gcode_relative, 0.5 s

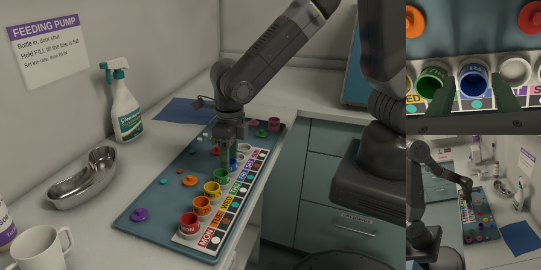R 400 267 928, 0 1 -100, 15 -99 -1, 46. Camera 72 831 1371, 51 -71 -49, -83 -56 -5

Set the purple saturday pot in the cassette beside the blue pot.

G91 G1 X12.8 Y-31.4 Z39.6 A0.0 B0.0 C0.0 S49.0
